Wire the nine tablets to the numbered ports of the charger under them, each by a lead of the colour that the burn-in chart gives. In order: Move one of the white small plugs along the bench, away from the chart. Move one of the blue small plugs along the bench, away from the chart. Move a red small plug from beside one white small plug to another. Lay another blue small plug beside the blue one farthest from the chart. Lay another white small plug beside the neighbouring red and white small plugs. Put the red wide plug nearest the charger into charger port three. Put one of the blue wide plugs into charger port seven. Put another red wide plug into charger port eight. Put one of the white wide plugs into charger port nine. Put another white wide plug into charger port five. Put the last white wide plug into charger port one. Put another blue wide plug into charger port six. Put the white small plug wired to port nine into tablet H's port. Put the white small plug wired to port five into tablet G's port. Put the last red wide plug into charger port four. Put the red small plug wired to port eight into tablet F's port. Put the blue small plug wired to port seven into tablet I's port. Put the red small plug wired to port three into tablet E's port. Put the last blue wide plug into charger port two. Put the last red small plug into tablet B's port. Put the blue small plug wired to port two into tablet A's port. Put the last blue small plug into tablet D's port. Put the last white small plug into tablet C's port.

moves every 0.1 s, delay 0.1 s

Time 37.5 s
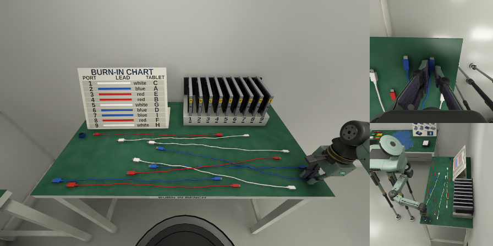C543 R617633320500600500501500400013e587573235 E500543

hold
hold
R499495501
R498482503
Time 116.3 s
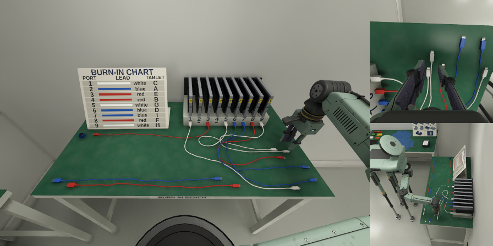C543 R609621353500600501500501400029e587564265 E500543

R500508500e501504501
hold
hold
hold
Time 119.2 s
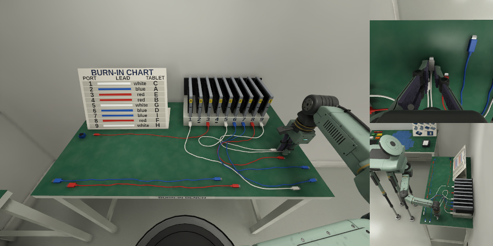C543 R610633353501600500499500400011e588570266 E500543

R499498500
R498487500e499491500
R497472500e498484500
R496457500500499500500e497479501
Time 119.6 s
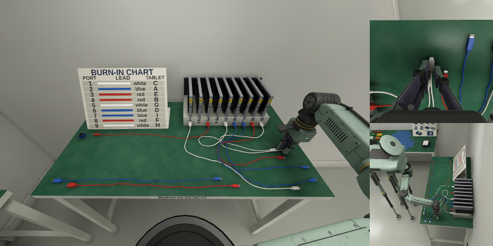C543 R609629353501600500498500400011e587568265 E500543

R494449501500496500500e495474501
R490452505500488500500e494475505
R486458509499479500500
R485471511499474500500
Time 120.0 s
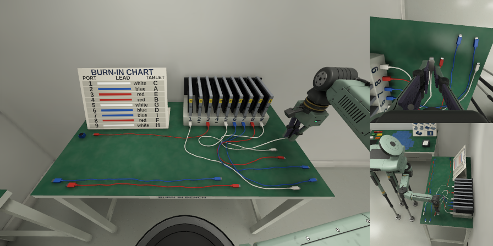C543 R606608355501600501512500401011e586558266 E500543

R486483513500472500500
R486492513500472500500
R486496512499472500500e497499512
R487498512500472500500e497498510
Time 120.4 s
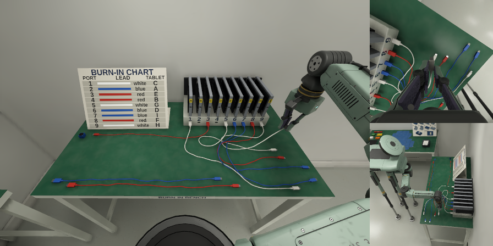C543 R599601360501600500551500414011e584556272 E500543

R487499513500471500500
R487499512500471500500
R487499512500472500500
R488500514500473500500e497502513
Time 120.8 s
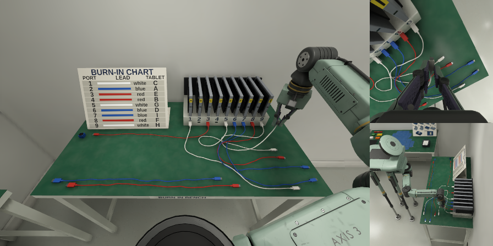C543 R594600365501600500583499445011e583556276 E500543

R488500516500473500500e495499515
R488500517500474500500
R489501519500476500500
R491502522500480500500
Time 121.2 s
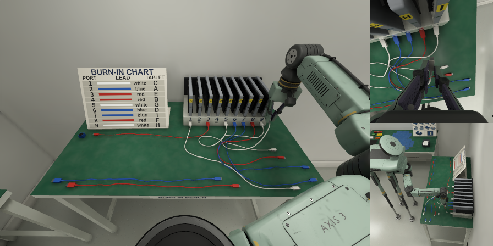C543 R589600372500600500597500478011e581557283 E500543

R493504524500486500500
R496505523501492500500
R499504518
R501502510
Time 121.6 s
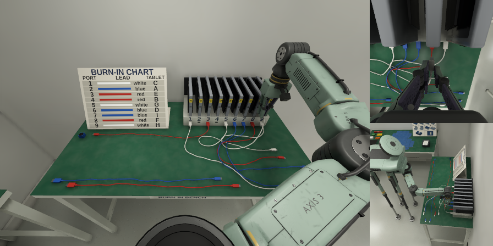C543 R586602382500600500600500501011e577559293 E500543

hold
R500500500500500499500
hold
hold
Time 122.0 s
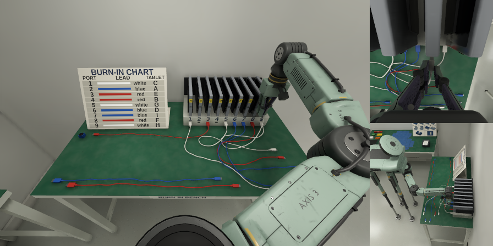C543 R586603384501600501600499501011e576559296 E500543

R500499504
R500499508
R500500509e494497510
R500500508500500500500e495498508
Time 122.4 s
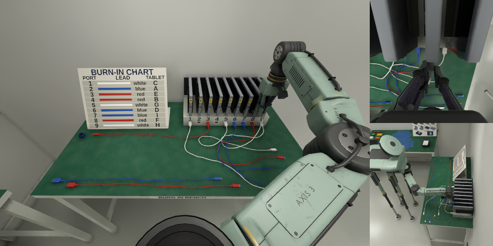C543 R586602386500600500600500501011e575559298 E500543

R500499507e495499508
R500500507e495499508
R500500508
R500500508
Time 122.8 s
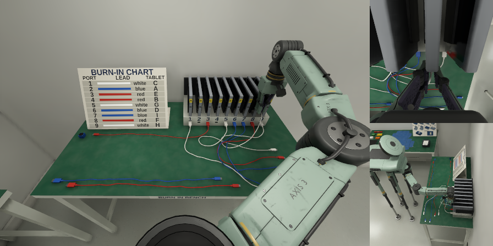C543 R586602389500600500600500500011e572559301 E500543

R500500509
R500500509
hold
hold
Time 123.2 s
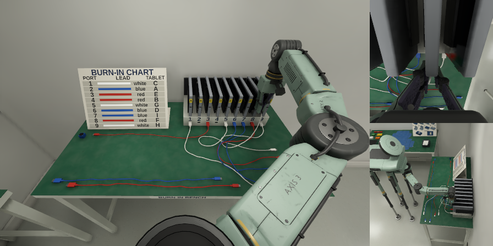C543 R586603391500600498600500501011e570559304 E500543

R499500503
R499500500
hold
hold
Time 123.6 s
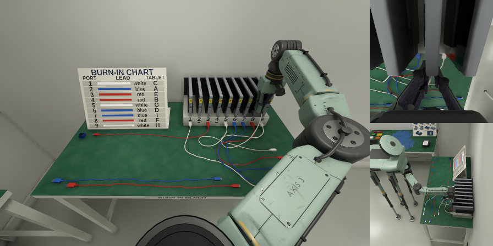C543 R586603390501600500600499501011e571559303 E500543

R500500501500500500518
hold
hold
hold
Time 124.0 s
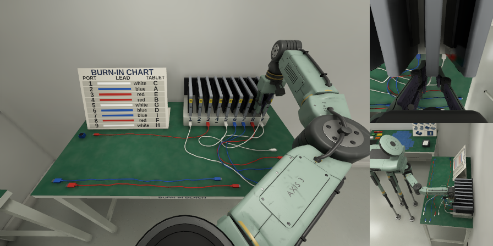C543 R586603390501600500600499501020e571559303 E500543

hold
hold
R500498498
R500488491500502501500
R501479482500505501500
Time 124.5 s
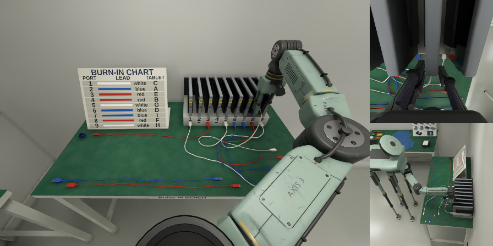C543 R586602390501600500600499501029e572559302 E500543

R503481466500513500500e516488466
R505490452500522500500e523491451
R507499446500528500500e523495445
R507505447499530501500e518499447
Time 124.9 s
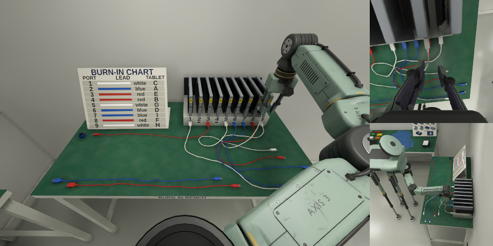C543 R587595379501600501599499486029e578554288 E500543

R507509452499530501500e513501453
R507510458499530501500e509501458
R508510468499530501500e505500469
R508510479499530501500e503501480
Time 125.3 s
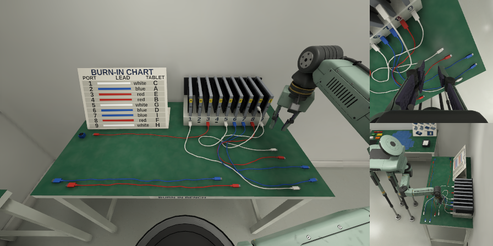C543 R590598355501600500580499440029e585554266 E500543

R507509491500530501500e501500491
R508510498500530501500e500499497
R508511505500530501500
R508514510500530500500
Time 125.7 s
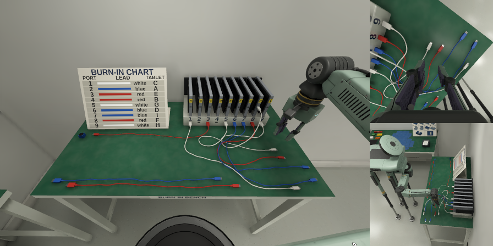C543 R594602350500600500545500411029e585554261 E500543

R506523512500528500500
R506531510500524500500
R504535506500515500500e502511504
R502535503500508500500e503514502
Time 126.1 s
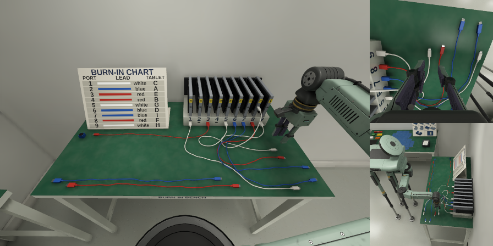C543 R597612354500600500505500400029e586558265 E500543

R501528501e503514501
R501520501e501508499
R500511500e501505499
hold
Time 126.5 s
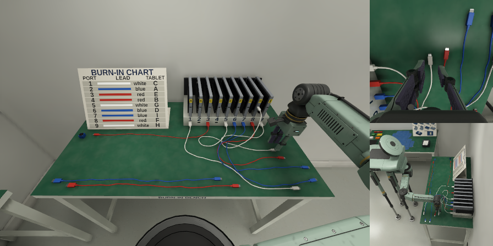C543 R597625355499600499498499400029e587563266 E500543

hold
R500500500500501500500
hold
hold
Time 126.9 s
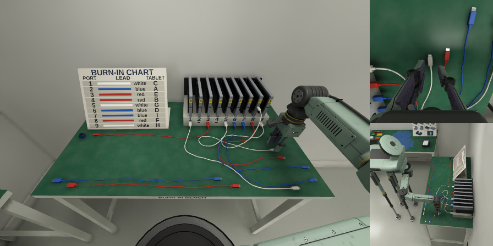C543 R597626355499600500497500400029e587564265 E500543

R499505500500496500490
R498510500500493499500
R498513501500494499500
R499512501501497500500
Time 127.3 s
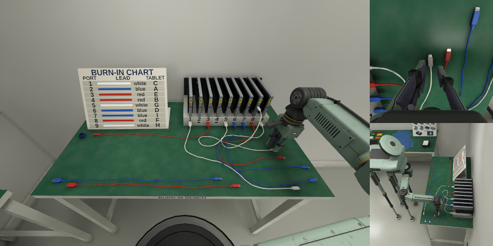C543 R597628355500600500502500400021e587565265 E500543

R500511500
R500508499
R500505500
R500503500
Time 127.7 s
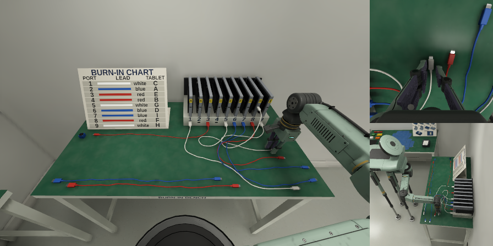C543 R596632355500600500505500400019e588568265 E500543

hold
hold
R500501500500500500481
hold
hold
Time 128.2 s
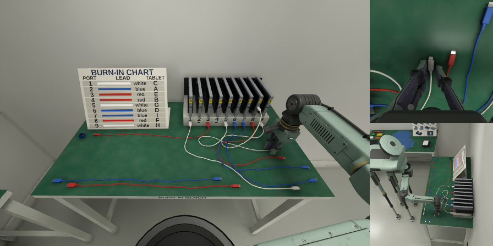C543 R597633355500600500505500400018e588568265 E500543

hold
hold
hold
hold
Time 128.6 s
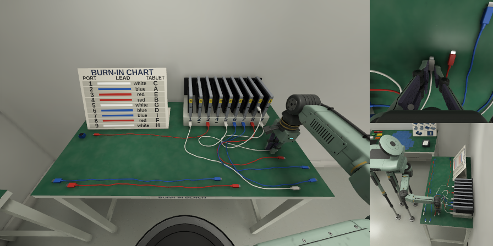C543 R597633355500600500505500400011e588569265 E500543

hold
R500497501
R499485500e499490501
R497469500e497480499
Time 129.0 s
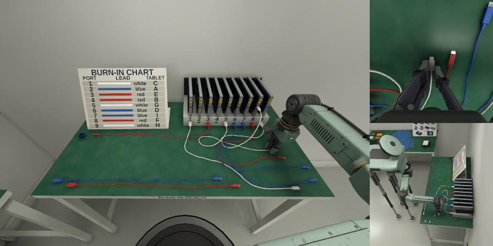C543 R596633355500600500505500400011e588568265 E500543

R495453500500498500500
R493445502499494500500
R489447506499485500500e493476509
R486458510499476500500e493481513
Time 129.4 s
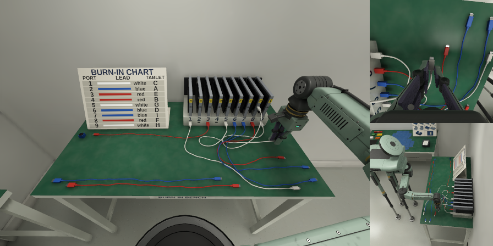C543 R594614356500600501509501400012e586559265 E500543

R485471512500471500500e495489514
R485481513500469500500e496495514
R486490512500469500500e497500514
R486493513500469500500e497501514
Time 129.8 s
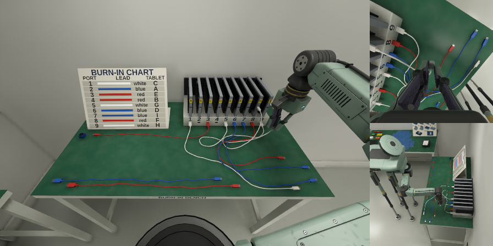C543 R588600360500600500549500413012e584553271 E500543

R486495512500470500500e497501514
R486495512500470500500e497502514
R486496514500469500500e496502516
R487498515500470500500e495501518
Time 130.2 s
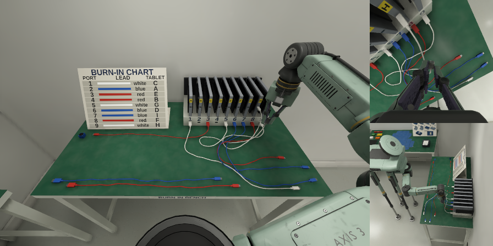C543 R582597366500600500583500444011e582554277 E500543

R487500518500471500500e494502520
R488502521500473499500
R491507524500478499500
R493512526500483500500
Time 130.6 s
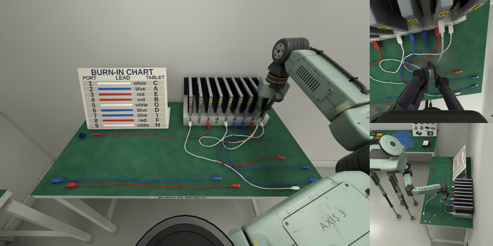C543 R576597374500600500599500485011e580555285 E500543

R496513523501491500500
R499511517
R500506509
R500502503
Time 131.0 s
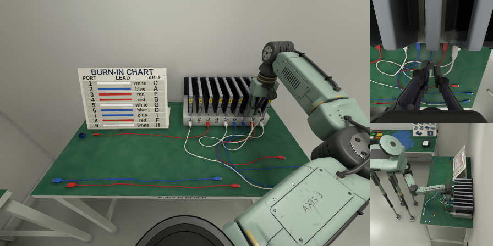C543 R574602383500600500600500501011e576559295 E500543

hold
hold
R500493488e504492490
R501486474500503500500
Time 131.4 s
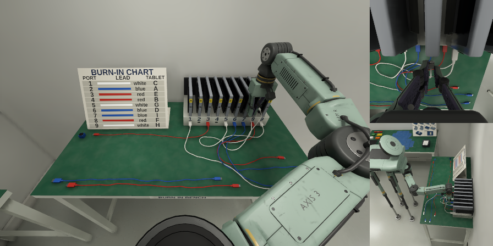C543 R574603384500600501600500500011e576559295 E500543

R506485459500510500500
R509491451499518501500
R512498450499524501500e514496452
R513504453499528501500e511497453
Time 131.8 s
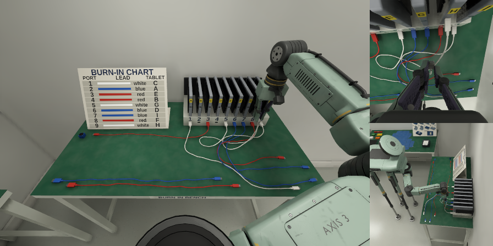C543 R576598368501600501599499486011e582556280 E500543

R514507458499529501500e508499458
R514509463499529501500e505500463
R514510471499530501500e503501470
R514509480500529501500e501500480
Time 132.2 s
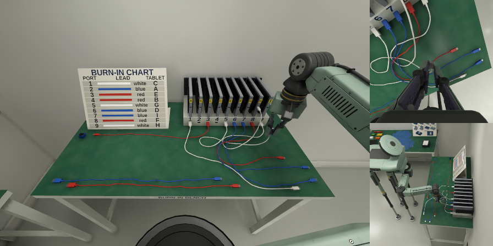C543 R582600350501600500584500446011e586555261 E500543

R514509491500528500500e500499490
R515509499500528500500e500499499
R515509508499528500500e500500508
R515511514500529500500e500502514
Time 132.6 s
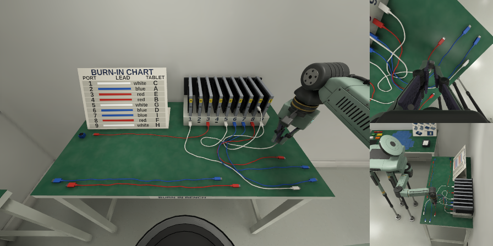C543 R588604345500600500553500415011e586555255 E500543

R514516518500528500500e500505517
R513523519501527500500e500507516
R511533516501522499500
R508540511500516499500
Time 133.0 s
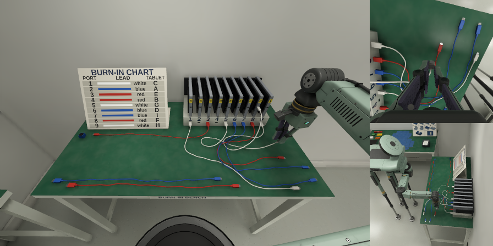C543 R595612352499600500513500401011e586557263 E500543

R504538506500508499500
R501532502501503500500
R500523500e502509498
R500517500
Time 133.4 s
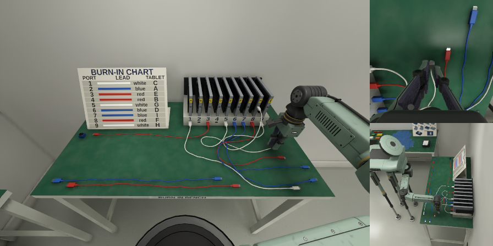C543 R597627355500600500497500400011e587565265 E500543

R499509500
hold
hold
hold
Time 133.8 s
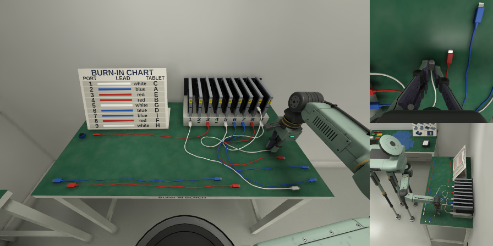C543 R598631356500600501497501400011e587566265 E500543

hold
hold
hold
R500501500500500500500
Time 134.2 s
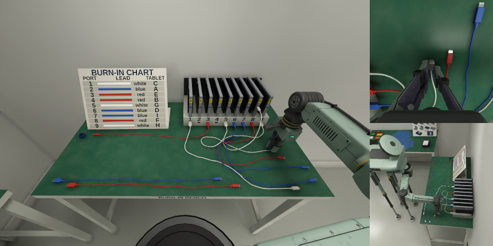C543 R598631355500600501497501400011e587566265 E500543

hold
hold
hold
hold
R500500500
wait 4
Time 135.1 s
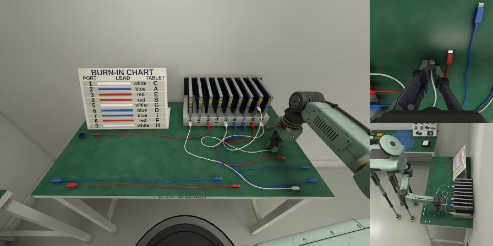C543 R598631355500600501497501400011e587566265 E500543

hold
hold
hold
R500500500500500500518
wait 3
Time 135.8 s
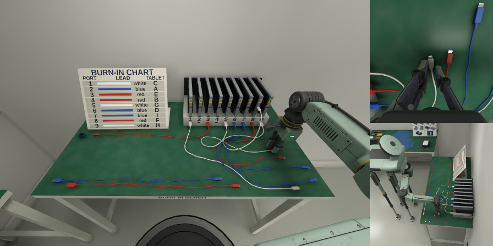C543 R598631355500600501497501400015e587566265 E500543

hold
hold
hold
R497497500499500500500
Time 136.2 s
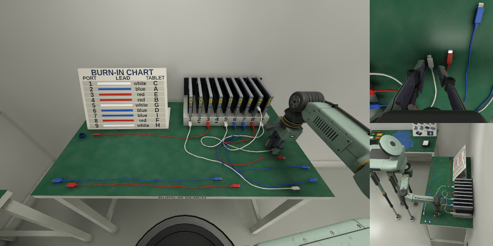C543 R598631355500600501497501400029e587566265 E500543

R494494500
R495492500499500500500
R497493500499501501500
hold
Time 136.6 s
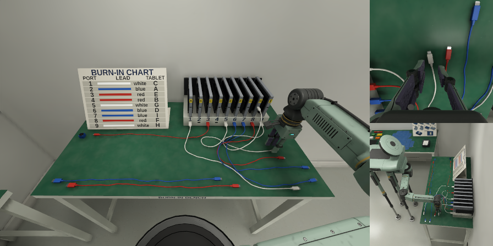C543 R596628355500600499496499400029e587565265 E500543

R499499500500500500500
R500500500
hold
hold
hold
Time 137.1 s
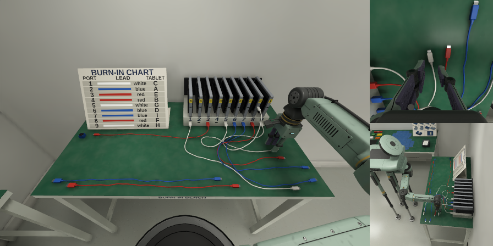C543 R596627355500600499496499400029e587564266 E500543

hold
R500501500
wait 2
R500500500500499500490
R503502500500495500500
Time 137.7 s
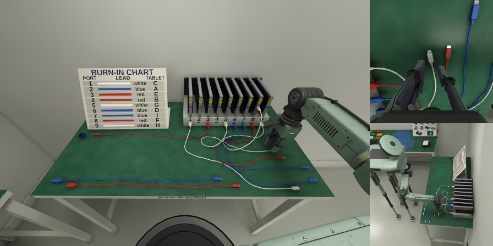C543 R596628355500600499496499400029e587565266 E500543

R506504500500490500500
R506506499500489500500
R505506499501491500500
R503507500501494500500
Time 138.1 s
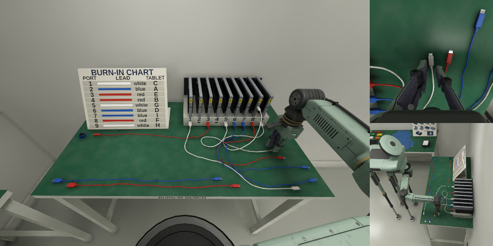C543 R597629355500600499508499400019e587566266 E500543

R501507500
R500507500
R500506500
R500504500
